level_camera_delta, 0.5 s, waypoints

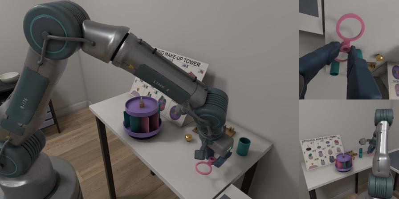R 191 494 498, 20 93 31, -60 -13 78, 22. Base. Camera 1370, -1 49 87, 100 2 0

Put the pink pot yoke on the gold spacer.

R436430572499564501478 B500500500
